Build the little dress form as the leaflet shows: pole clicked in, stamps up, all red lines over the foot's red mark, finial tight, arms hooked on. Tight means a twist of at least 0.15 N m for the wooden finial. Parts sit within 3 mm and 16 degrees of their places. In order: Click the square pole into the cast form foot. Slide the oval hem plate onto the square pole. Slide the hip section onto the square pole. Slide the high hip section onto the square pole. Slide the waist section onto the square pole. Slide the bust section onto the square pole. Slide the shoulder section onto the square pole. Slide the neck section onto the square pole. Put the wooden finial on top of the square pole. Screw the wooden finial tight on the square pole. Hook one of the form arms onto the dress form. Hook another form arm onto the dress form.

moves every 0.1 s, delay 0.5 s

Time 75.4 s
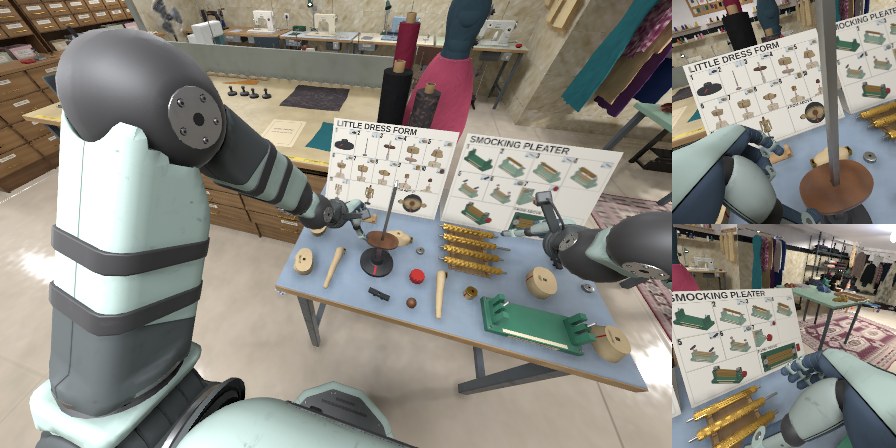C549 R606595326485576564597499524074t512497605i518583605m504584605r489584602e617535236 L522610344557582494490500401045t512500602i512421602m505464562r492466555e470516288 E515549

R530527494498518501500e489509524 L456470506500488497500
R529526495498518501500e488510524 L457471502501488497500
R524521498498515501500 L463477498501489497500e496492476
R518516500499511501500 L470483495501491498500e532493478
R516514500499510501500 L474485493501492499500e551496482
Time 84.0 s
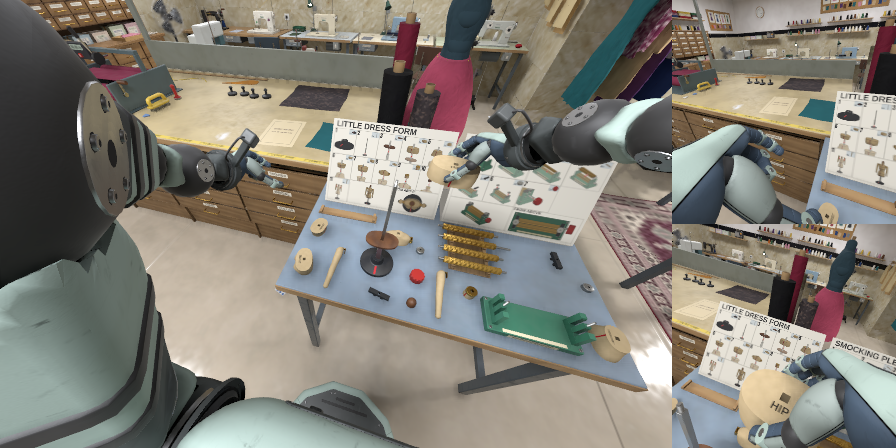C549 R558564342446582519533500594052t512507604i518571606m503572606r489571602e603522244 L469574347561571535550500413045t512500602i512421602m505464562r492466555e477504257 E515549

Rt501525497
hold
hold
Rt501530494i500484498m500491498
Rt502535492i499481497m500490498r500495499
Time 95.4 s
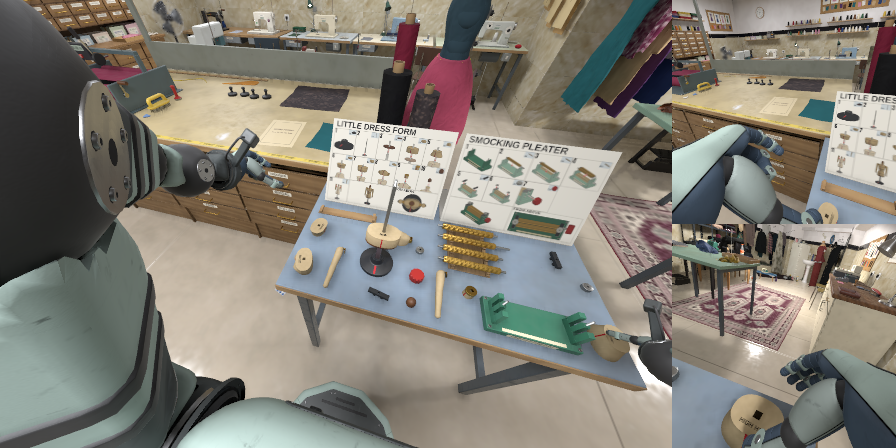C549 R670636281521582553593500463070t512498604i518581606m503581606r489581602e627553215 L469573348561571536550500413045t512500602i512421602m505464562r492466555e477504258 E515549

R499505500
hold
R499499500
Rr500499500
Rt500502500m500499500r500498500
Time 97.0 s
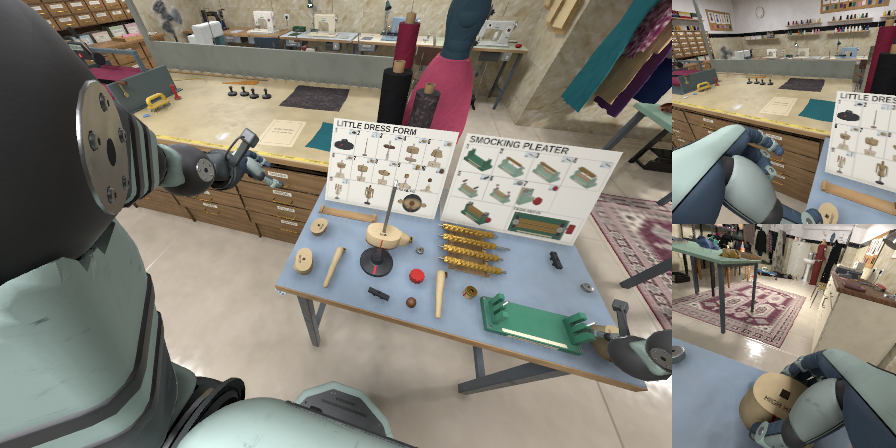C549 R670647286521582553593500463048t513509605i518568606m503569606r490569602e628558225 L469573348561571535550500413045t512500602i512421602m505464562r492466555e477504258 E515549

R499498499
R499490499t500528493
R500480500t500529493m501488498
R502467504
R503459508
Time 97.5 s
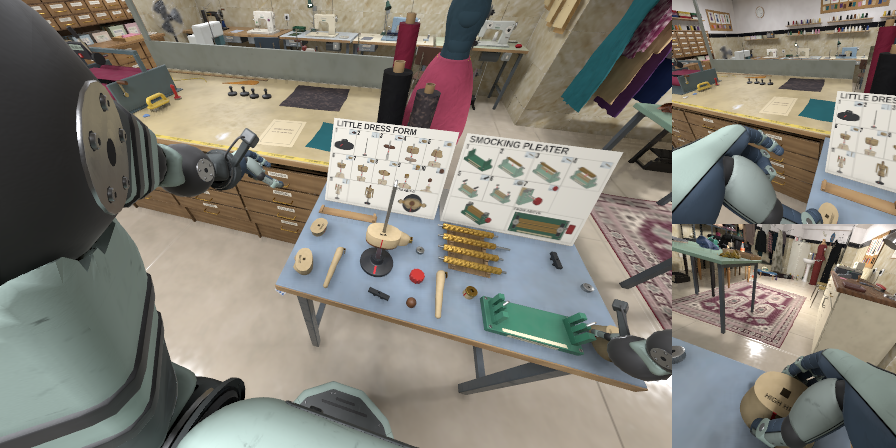C549 R670647286521582553593500463045t514512605i517568606m503570605r490570602e629558225 L469573348561571535550500413045t512500602i512421602m505464562r492466555e477504257 E515549

R499457517497496500500
R493460524493491502500
R485465529491488503500t499530492
R477471529491487503500
R470474529492486504500
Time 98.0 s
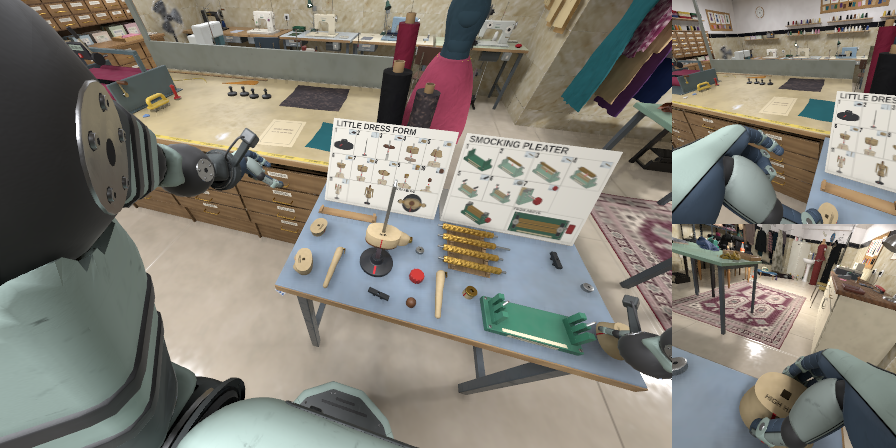C549 R671640286521582553593500463044t514511605i517567605m503568605r489568602e628555222 L468573348561571535550500413045t512500602i512421602m505464562r492466555e476504257 E515549

R466475528492486504500
R464476528493487504500
R463477528494487504500
R462478528496487505500e487488516
R461478528496487505500t498529492i500487498r501495500e487489515
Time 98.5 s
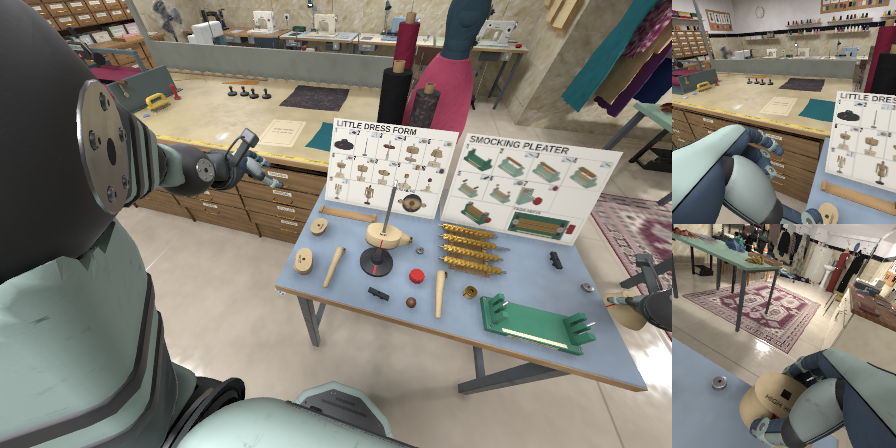C549 R666622299511588546597500477044t514511605i517567605m503568605r489568602e623543228 L469573348561571535550500413045t512500602i512421602m505464562r492466555e477504257 E515549

R460479526497488505500
R459479527498488504500
R459479526498487504500
R458479526499487505500
R458479524500487505500
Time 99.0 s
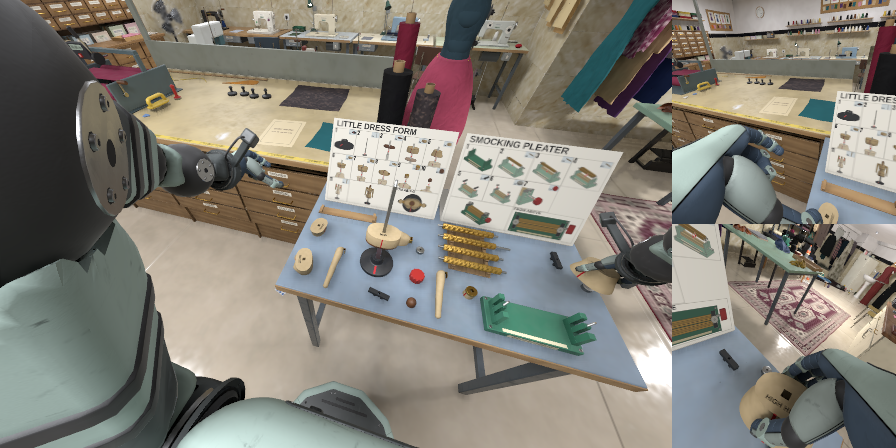C549 R647610313494593536600506501044t514511605i517567605m503568605r489568602e615533237 L469573347561571535550500413045t512500602i512421602m505464562r492466555e477504257 E515549

R458480523500487504500
R458479523501487504500
R458480522501487505500
R457480521502486505500
R458480520503486504500
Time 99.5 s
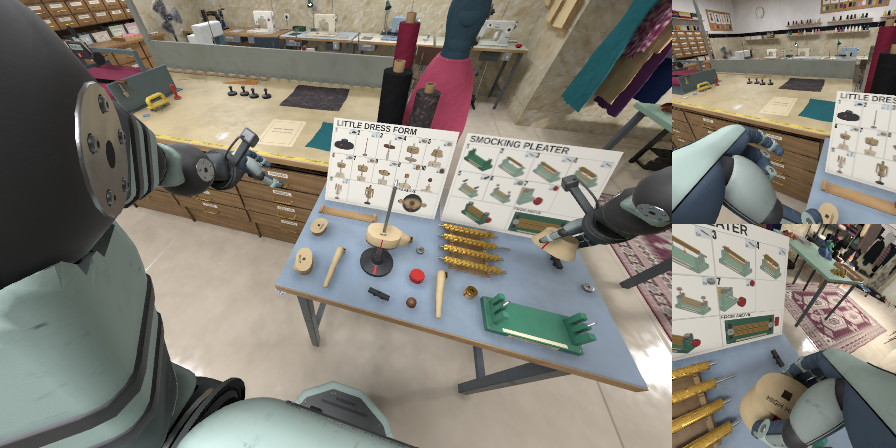C549 R626600327479593528596515523044t512511604i517567605m503569605r490569602e607527244 L469573347561571535550500413045t512500602i512421602m505464562r492466555e477504257 E515549

R458479518504486503500
R458479516504485503500
R458479513505484503500
R458479511506484503500
R460480508507484503500t501529493i500487498
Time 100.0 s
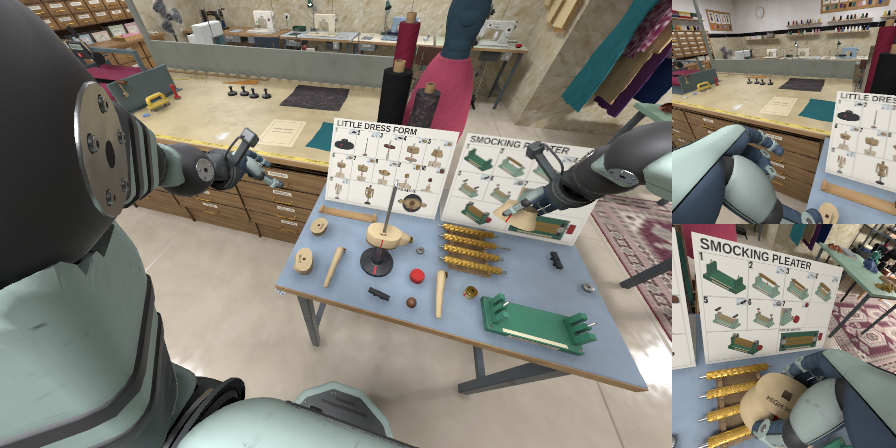C549 R603589339465591523586522545044t512511604i517567605m503569605r490569602e600523249 L469573347561571535550500413045t512500602i512421602m505464562r492466555e477504257 E515549

R462480506507484503500
R463480502508484502500
R464481500509484501500e504501498
R466482497509484500500
R468482494509484500500
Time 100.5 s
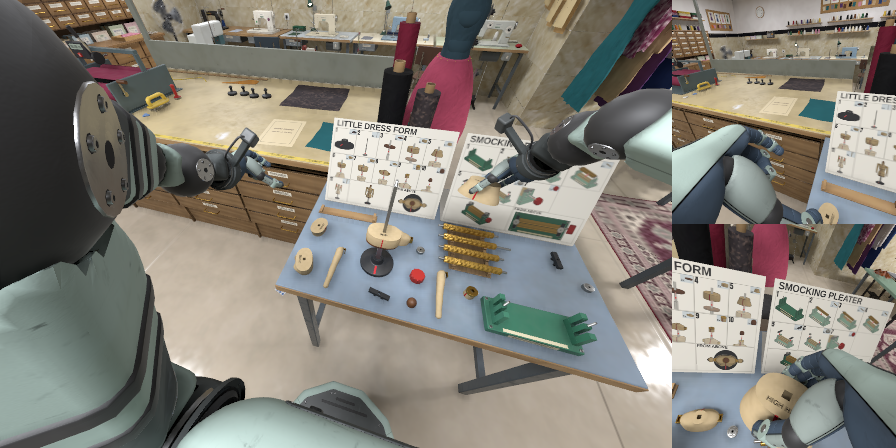C549 R581579347454587518569522569044t512511604i517567605m503569605r490569602e595521252 L469573347561571535550500413045t512500602i512421602m505464562r492466555e477504257 E515549

R470483492509485499500
R472484490509487499500
R476490491507491499500
R482496492504494499500
R490500495
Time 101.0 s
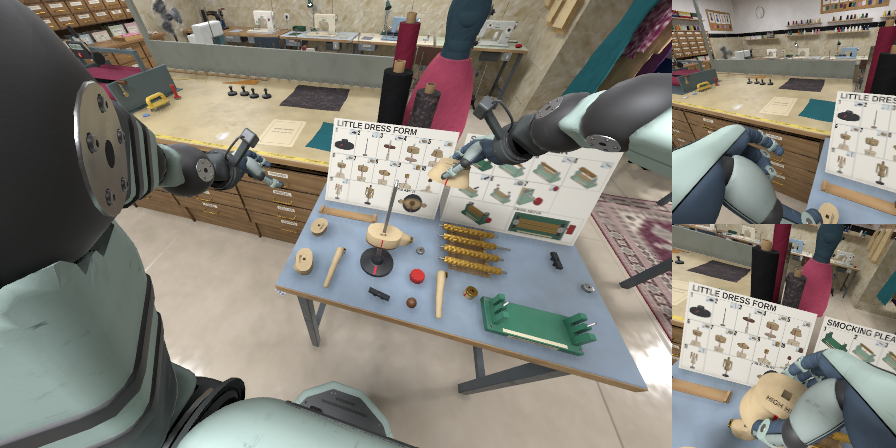C549 R562569349447583516545512588044t513511604i518567605m503569605r490569602e596520250 L469573347561571535550500413045t512500602i512421602m505464562r492466555e477504257 E515549

hold
hold
hold
R487499497500499499500
R475499494500498498500
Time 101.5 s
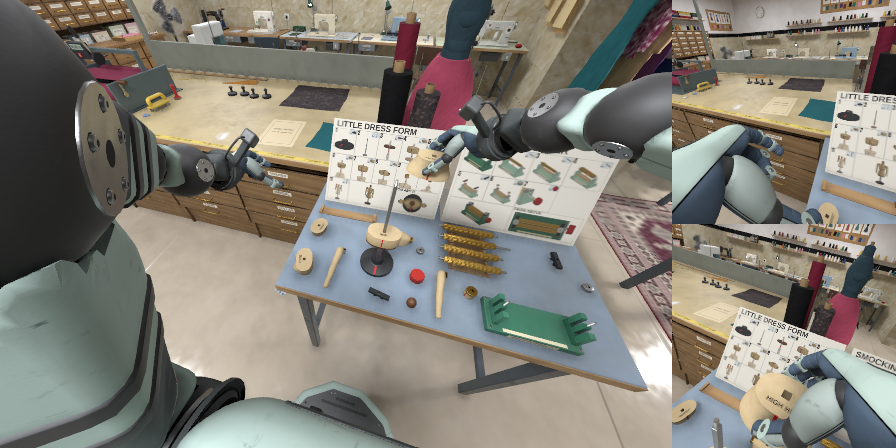C549 R549564345445582516527500596044t513511604i518567605m503569605r490569602e597519248 L469573347561571535550500413045t512500602i512421602m505464562r492466555e477504257 E515549

R468499493499497497500
R470499494
R478502496500499499500
R488505497
R495505497
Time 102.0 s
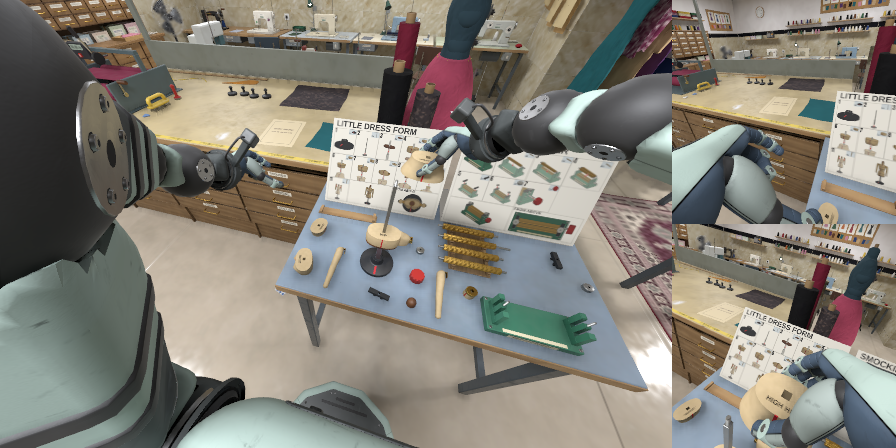C549 R544564344446583515525499597044t513511604i518567605m503569605r490569602e596519248 L469573347561571535550500413045t512500602i512421602m505464562r492466555e477504257 E515549

hold
hold
Rt502528493i500488498r500495499
R500499499
R500501499
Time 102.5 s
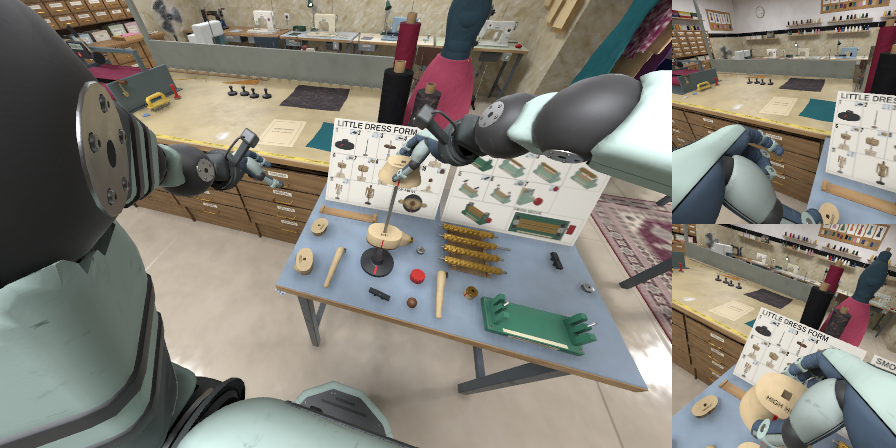C549 R534565342447584513523499597044t513511604i518567605m503569605r490569602e590516250 L469573347561571535550500413045t512500602i512421602m505464562r492466555e477504257 E515549

R500503499
R500505499
R500505499
R500505499
R500505499500500499500
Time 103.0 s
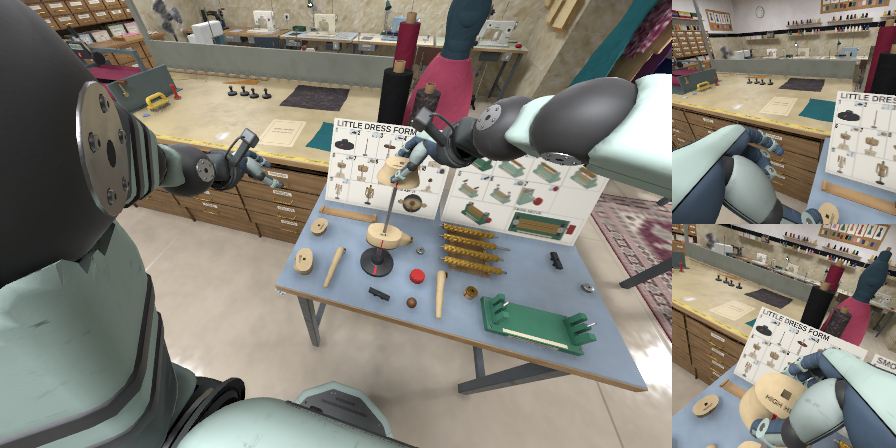C549 R534566342447584513523499597044t514511604i518567605m503568605r490568602e590516250 L469573347561571535550500413045t512500602i512421602m505464562r492466555e477504257 E515549

R500505499
R499505498t499528493m500488496
R499505498
R500504499
R500502499
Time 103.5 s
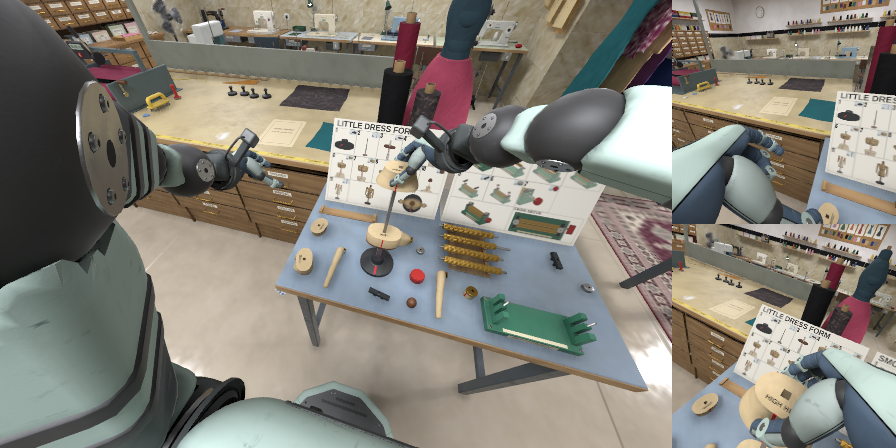C549 R534568342447584513523499597044t514511604i518567605m503568605r490568602e590516251 L469573347561571535550500413045t512500602i512421602m505464562r492466555e477504257 E515549

Rt499530492m501488497r500495500
hold
R500500499
R500502499
R500512499
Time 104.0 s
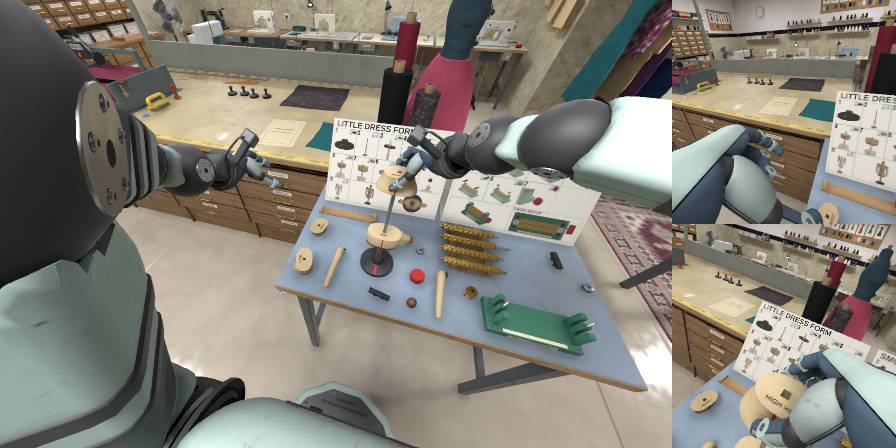C549 R534571342448584513523499597044t514511604i518566605m503568605r490568602e590517252 L469573347561571535550500413045t512500602i512421602m505464562r492466555e477504257 E515549

R500523499
R500532499
R500536499
R500538498e507517516
R500538498
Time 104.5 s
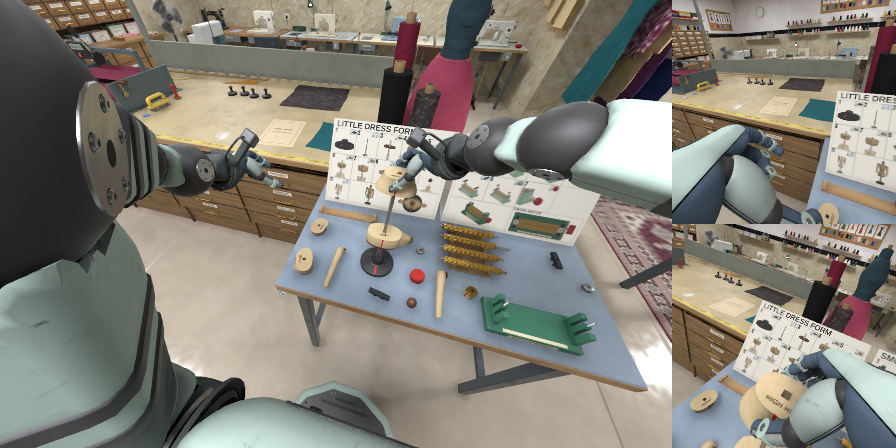C549 R534572342448584513523499597044t513511604i518566605m503568605r489568602e590517252 L469573347561571535550500413045t512500602i512421602m505464562r492466555e477504257 E515549

R501535499
R500533499
R500528499
R500523498
R500518498
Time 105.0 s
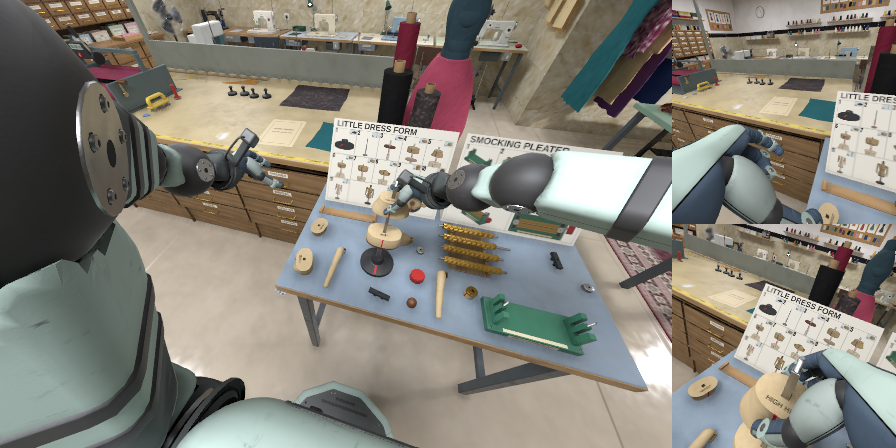C549 R534590342448584513523499597044t513511604i518566605m503568605r489568602e593523258 L469573347561571535550500413045t512500602i512421602m505464562r492466555e477504257 E515549

R500514499
R501509499
R501506499
R500503499501500500500
hold
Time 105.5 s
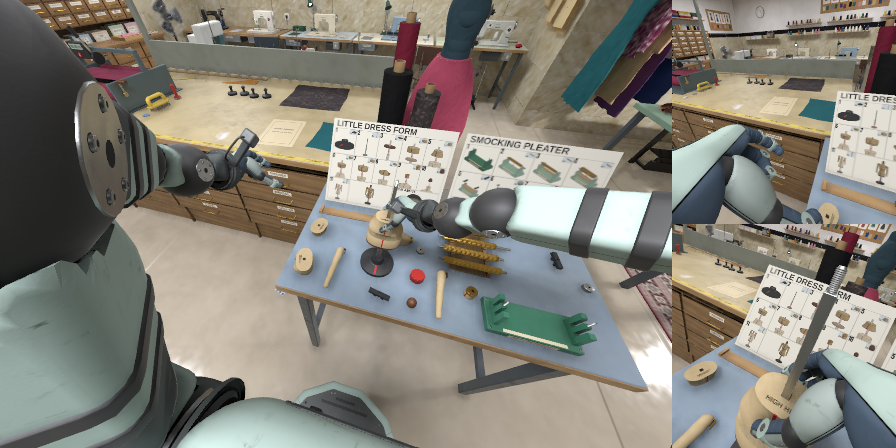C549 R534606341448584513523499597044t513511604i518566605m503568605r489568602e594531265 L469573347561571535550500413045t512500602i512421602m505464562r492466555e477504257 E515549

hold
hold
Rt499515498i500494500m500494499r501497500
R500500499t499500500i500500501m500499500r500500501
Rt500499500i500501500m500501500r500501500
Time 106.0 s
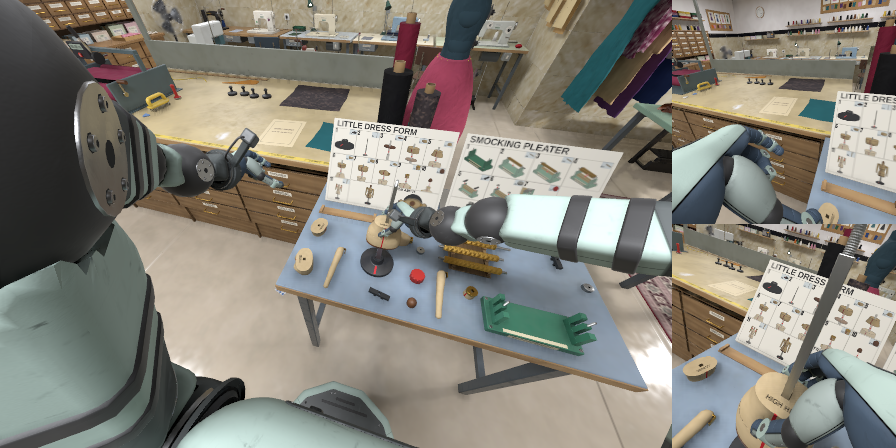C549 R534609342448584514522498597044t513511604i518566605m503568605r489568602e594532266 L469573347561571536550500413045t512500602i512421602m505464562r492466555e477504257 E515549

hold
Rt499500500i500501499m500501500r500501499
Rt499500500i500501500m500501500r500502500
Rt499496500i500505500m500505500r500505500
Ri500504500r500504500 Lt501501501i501498501m500500504r500500501
R500499499i500502500m500503500r500501500 Lt501504502i502495502m499498518r500501511
Rt500499500m500499500r500499500 Lt501507501i504495502m498481535r499494532
Rt500501500 Lt500507501i504493501m499453537r497463545
Rt500502500m500498500 Lt500506500m499455524r497448535
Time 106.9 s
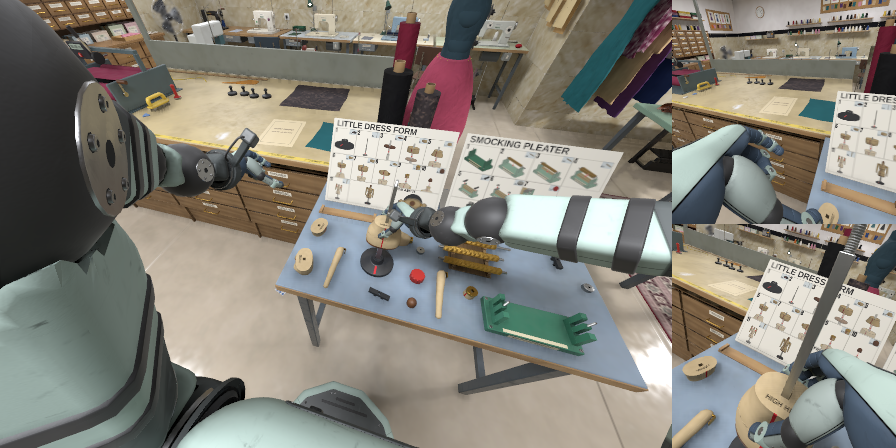C549 R534609342448584513522498597050t514508604i518569605m503571605r489571602e594532266 L469573347561571535550500413045t512500602i512421602m505464562r492466555e477504257 E515549

Li502497500m500469508r499456514
Lm500484500r500474500
Ri499500500 Lr501488498
R501499498 L501501500t500499500i500504501m500501499r500498499
R507495497 L506509504500500499500t500496501i500507501r500503499
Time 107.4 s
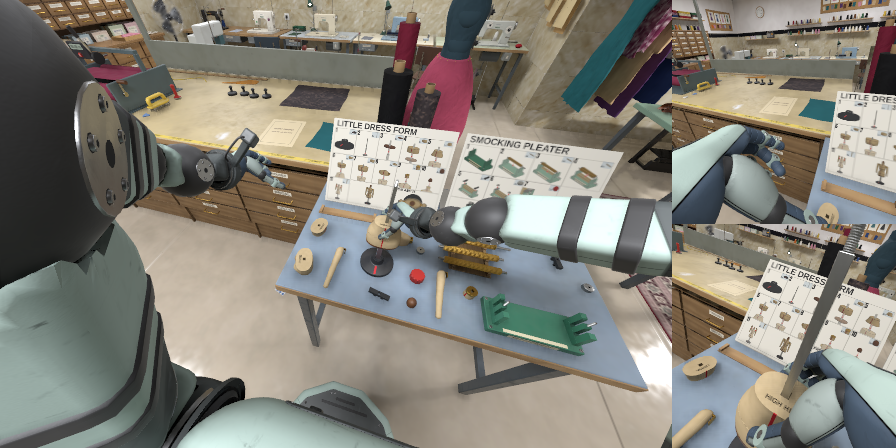C549 R534609342448584513522498597055t513505604i518572605m503573605r489573602e594532266 L469573347561571535550500413078t513509604i517411604m503426605r490437603e477504257 E515549

R515490495 L513518509499501497500t500494501i500507501
R525485494 L521528515499501497500t500492501i500505500m500505500r500504500e503508528
R532480492500501501500 L527534519499500498500t500494501i500502500m500502500r500505500e498508531
R537476492501505502500 L529537519500500498500t500481501i500509501m500506500e492508532
R540473491502508502500 L529538519500500498500t499499500i500501500m500502500r500501500e495512534
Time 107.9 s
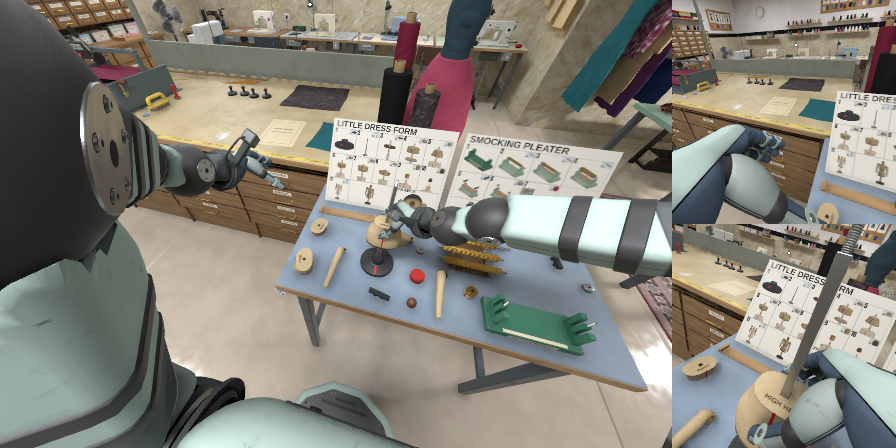C549 R534609341448584513522498597053t513506604i517572605m503572605r489573602e594532266 L469574348561571536550500413081t513509604i518414605m503413605r490413603e477504257 E515549

R539474491502511503500 L528538518499499498500t500492500i500505500m500504500r500501500e498516535
R538476491502514504500 L529538517499498498500t500508499i500496499m500499500e500518534
R536480490502516504500 L530539513499496499500m500499500e506521531
R533483489502516504500 L527537507497493500500m500499500e510521524
R531485487503517504500 L517527497496489503500e514513510
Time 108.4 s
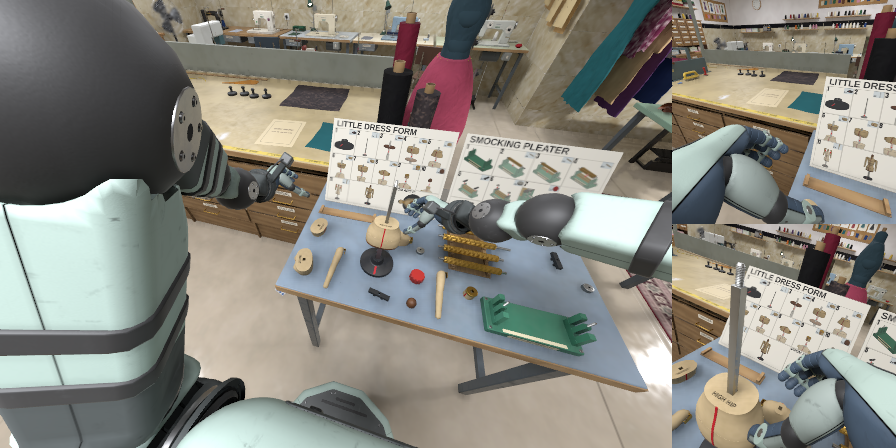C549 R549599339447583517527498596053t513506604i517572605m503572605r489572602e603530255 L481591357565568534549496413060t513494606i518424606m503420605r490419602e476508270 E515549

R529486484503517504500 L505517489496485506500e517507499
R528485480502516504500 L499516491496484508500e520510501
R527484478502516504500 L498522499496484508500e520518510
R527484476501516503500e512512475 L500528509497485508500e516527520
R527483474501515503500e517522477 L502531513497486508500e511532526
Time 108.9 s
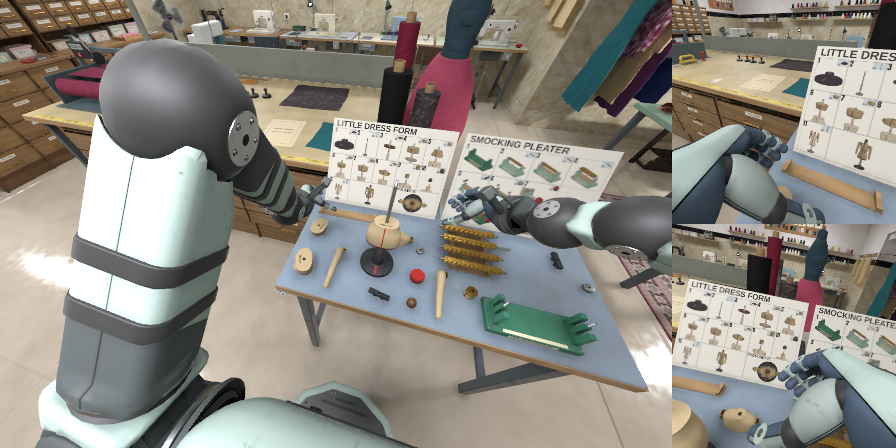C549 R571588334448578536554497584053t513506604i517572605m503572605r489572602e613529236 L496611363561570536557492419068t513501605i518421605m503420605r490420602e478518286 E515549

R526482472501515503500e516524478 L502526512498489506500e506529523
R523482472501514502500e511519482 L501516508499492504500e503522517
R516485476501511501500e507513490 L499507503500495503500e501513510
R509489484500508500500e504507498 L498501500500498501500
R503495492500504500500
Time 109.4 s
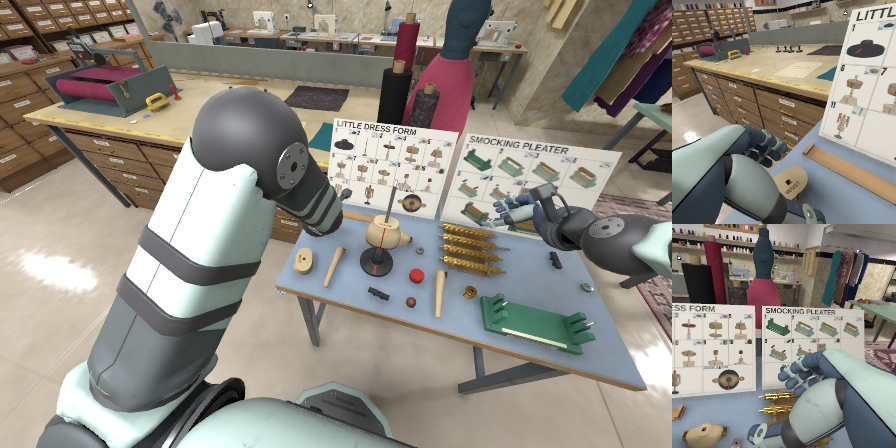C549 R585580325455573551574499567053t513506604i517572605m503572605r489572602e617531226 L496622364542579545576496436068t513501605i518421605m503420605r490420602e485524290 E515549

hold
hold
hold
hold
hold
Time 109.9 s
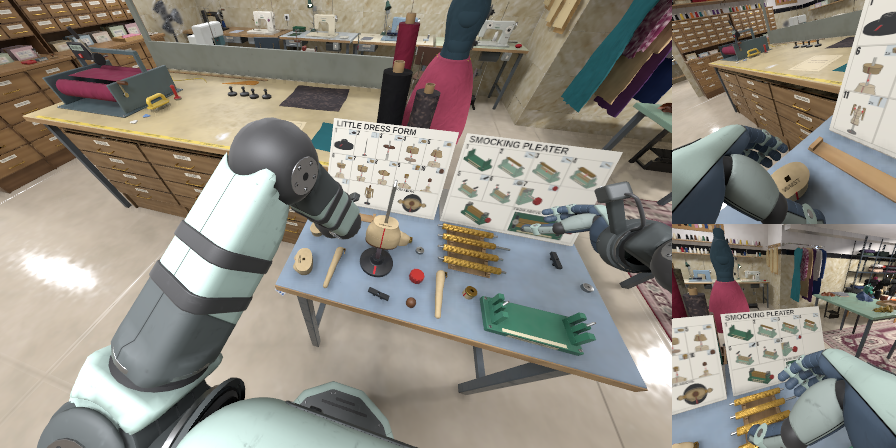C549 R595573314464571561586500550053t513506604i517572605m503572605r489572602e623541217 L497629367532582547583500444068t513501605i518421605m503420605r490420602e486533298 E515549

hold
R497499499
hold
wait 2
L493508503500497500500e496510510
L487516507500495500500e492518517
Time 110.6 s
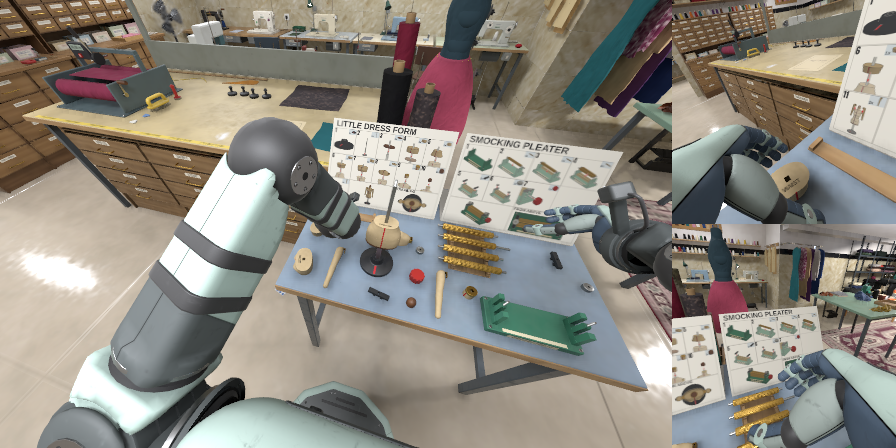C549 R595573314464571561586500550053t513506604i517572605m503572605r489572602e623541217 L497629367532582547583500444068t513501605i518421605m503420605r490420602e486533297 E515549

R498499500 L483522510500494500500e493523519
L482523511500495500500
L484522510501496500500
L487520507501497500500
L492518505
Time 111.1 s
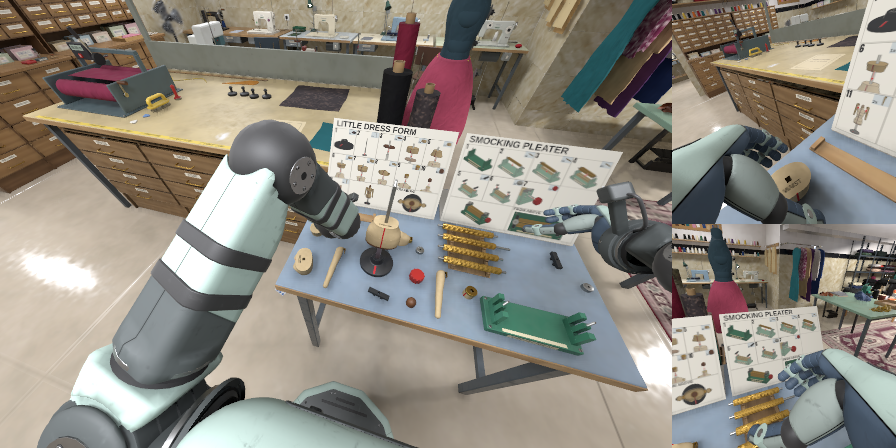C549 R594573314464571561586500551053t513506604i517572605m503572605r489572602e623541217 L495631368531582548584500446068t513501605i518421605m503420605r490420602e486534299 E515549

L497516504
L500513503
L500510501
hold
L499501499
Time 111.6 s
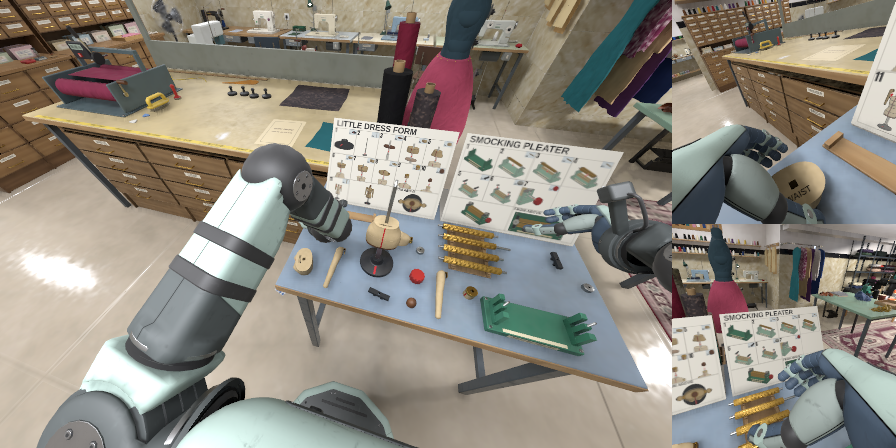C549 R594573314464571561586500550053t513506604i517572605m503572605r489572602e623541217 L488643373527582550588500452068t513501605i518421605m503420605r490420602e483545306 E515549

hold
hold
hold
hold
L499500500
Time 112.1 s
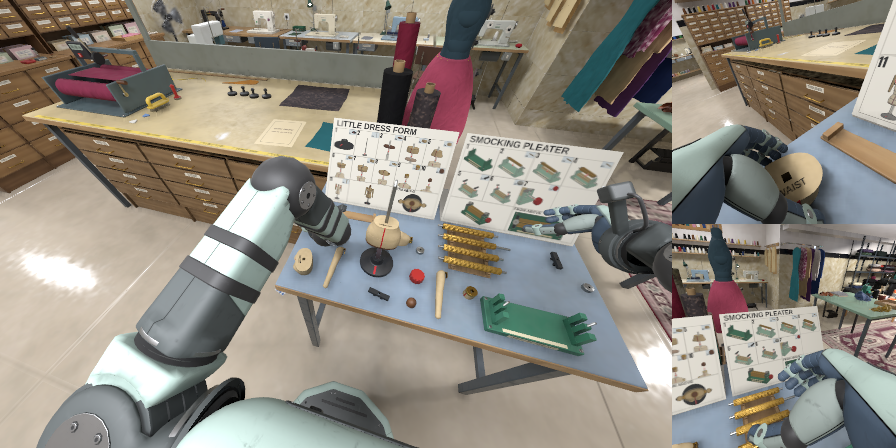C549 R594573314464571561586500550053t513506604i517572605m503572605r489572602e623541217 L488648375527582551588500452068t513501605i518421605m503420605r490420602e484551308 E515549

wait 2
Lt500499500i500503500m500502500r500501500
Lt500496500i500506500m500505500r500505500
Lt500492500i500509500m500508500r500508500
Lt500490500i500510500m500510500r500511500
Lt500489500i500506500m500511500r499512500
Lt500491500i500505500m500505500r499505500
Lt500502500i500505500m500505500r499505500
Lt500490498i500508499m500503499r500505500
Lt501476495i500513498m500506498
Lt503464491i499517497m500508498r500502500
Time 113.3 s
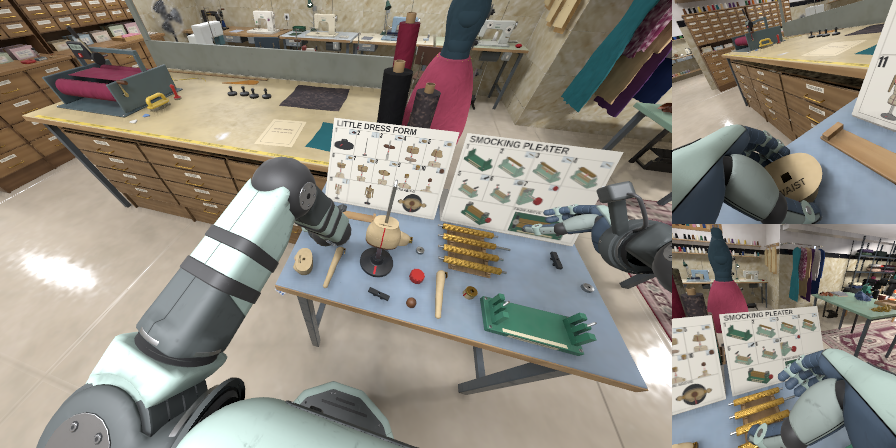C549 R594573314464571561586500551053t513506604i517572605m503572605r489572602e623541217 L488648375527582551588500452053t513494605i518430605m504428605r490427602e484551308 E515549

Lt503467491i499518496r500504499
Lt503466490i499521496m500512498
L499499499t502468491
L499491499t501471492i500519496m501511498r500503500
L500480499t500476495i500515497m501508498r500502500
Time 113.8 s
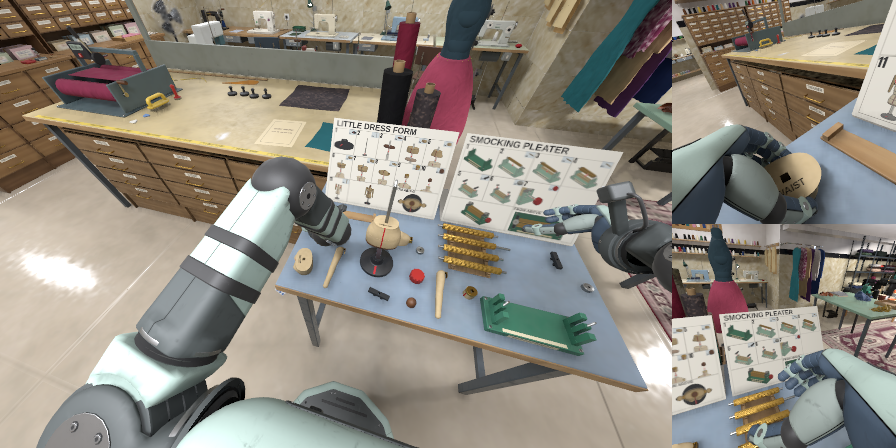C549 R594573314464571561586500551053t513506604i517572605m503572605r489572602e623541217 L488648375527582551588500452043t513489604i518434605m503434605r490435602e484551308 E515549

L502467498500501500500t499485498i500510499m500506499r500501500
L505458495500503500500t499490499i500507499m500504499r500501500
L509454492500508500500t499492499i500506499r500499500
L512455491500513500500m500503499
L513458491500517500500t500486498i500507499m500504499r501500500
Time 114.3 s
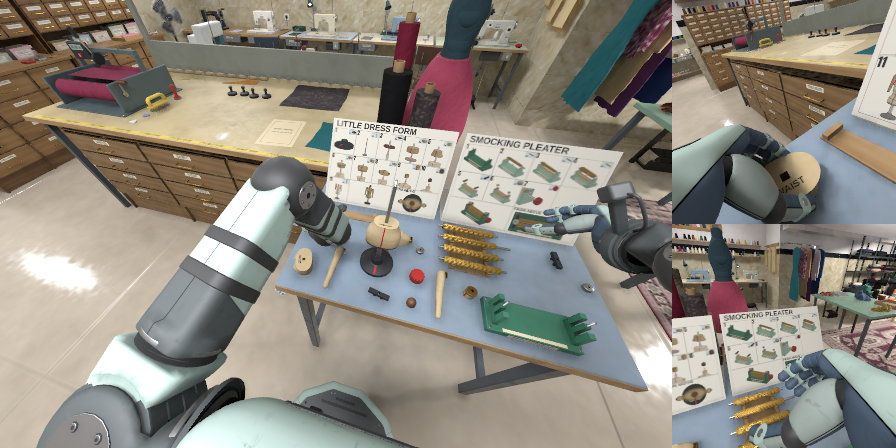C549 R594573314464571561586500550053t513506604i517572605m503572605r489572602e623541217 L488647375527582550588500452041t514488605i517434605m503434605r490436602e484550308 E515549

L513462491500518500500t501479496i500511498m500506499r500502500
L513464490500518500500t502470493i500516497m501509498r500504500
L513465490500518499500t502468492i500518496m501510498
L513466491500519499500t502470492r500504499
L513467491500519500500t501474494i499515497m500508498
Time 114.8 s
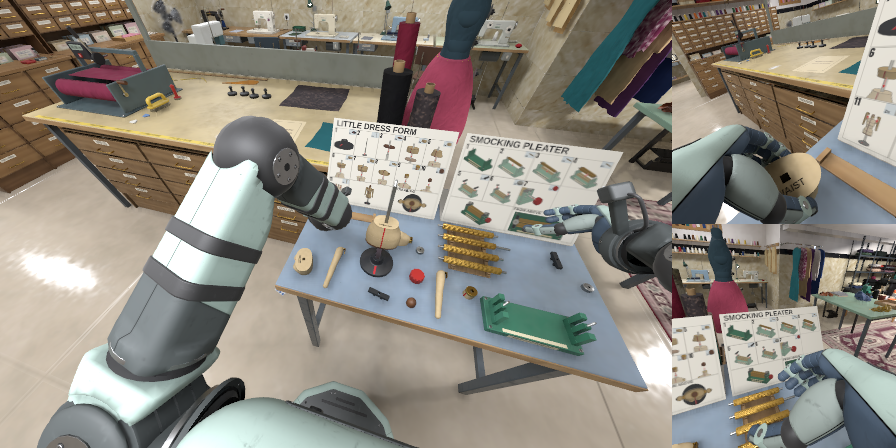C549 R594573314464571561586500551053t513506604i517572605m503572605r489572602e623541217 L492627372532582547582500443043t513490605i517435605m503434605r490435602e480533301 E515549

L513467491500518500500t501482497i499511499m500506499r500503499
L514468491500518500500t501484498i499510499r500502500
L514468491500519500500t500485498i500509499m500505499
L514468491500519500500t500487498i500508499m500504499r500501500
L513469491500519500500
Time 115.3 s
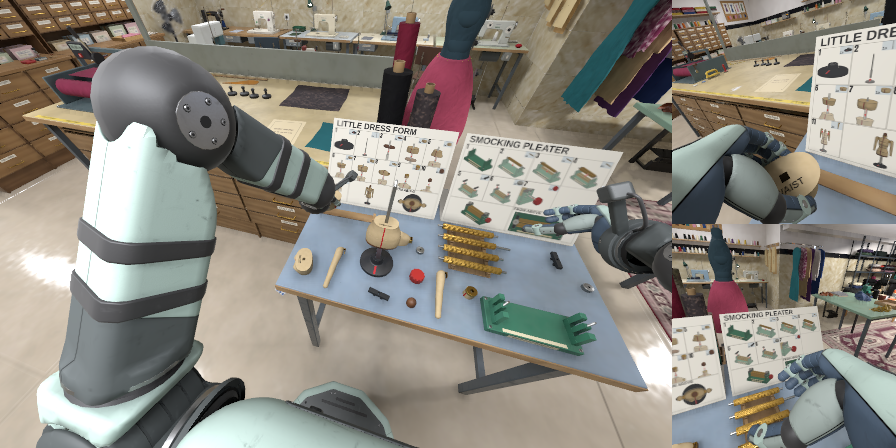C549 R594573314464571561586500551053t513506604i517572605m503572605r489572602e623541217 L500608367546582534559500419041t513489604i518435605m504434605r490436602e469518291 E515549

L513469490500519500500t500485498
L514469490499518500500t500482497i499510498m500505499r500502500
L515470490499518500500t501477496i499512498m500507499
L516470491500519499500t501475495i499514497m500508498r500503500
L516470490500519499500t502474494
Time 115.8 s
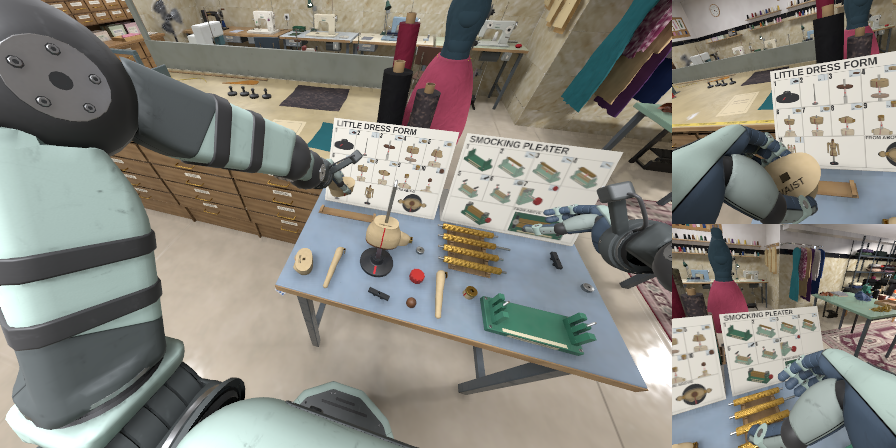C549 R594573314464571561586500551053t513506604i517572605m503572605r489572602e623541217 L509591362555582517529500404042t513490605i518435606m503434605r490436602e457510283 E515549

L516471490500518500500t501477496i500513498m501507499
L516473489500516500500t501483498i500510499m501505499
L515481490500510500500t500483498
L511490491500505500500t500484498i500509499m500505499
L507496494t500484498
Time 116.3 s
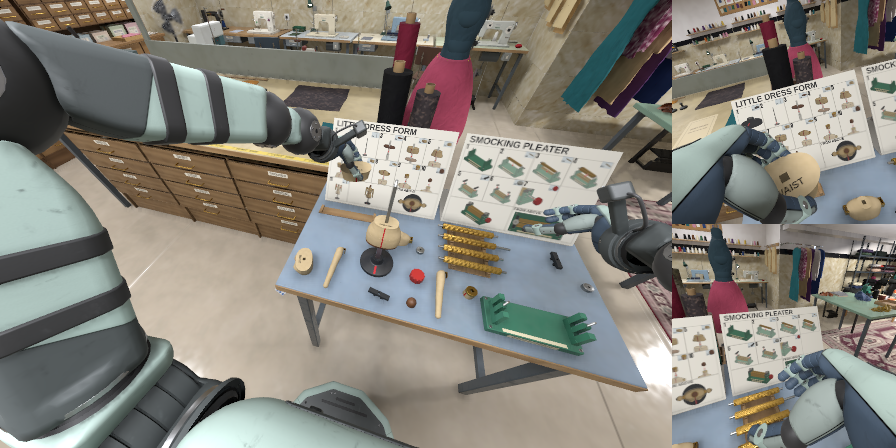C549 R594573314464571561586500551053t513506604i517572605m503572605r489572602e623541217 L517576357557582497496500400042t513489604i517435605m503435605r489436602e449508280 E515549

Li500508499m500504499
hold
hold
hold
L507499489501500500500
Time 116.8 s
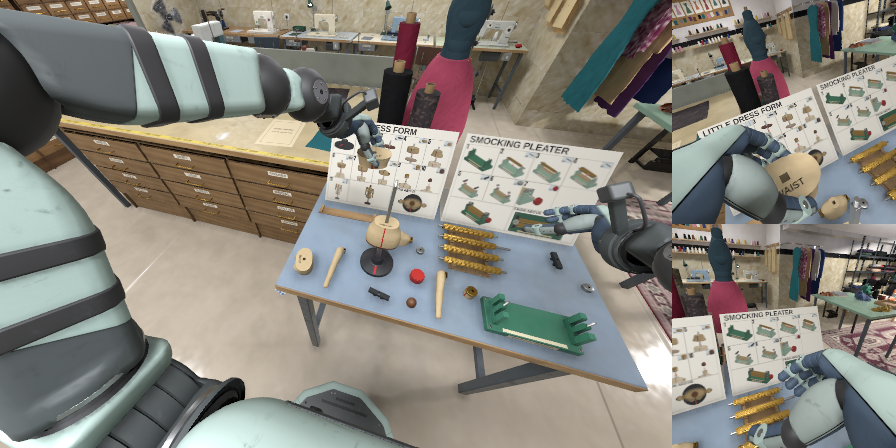C549 R594573314464571561586500550053t513506604i517572605m503572605r489572602e623541217 L525565352555582484473500404042t513490605i518435606m504435605r489436602e448508280 E515549

L516499480502501501500
L520499474502501502500
L519499475502501501500
L514502482
L507505490501500500500
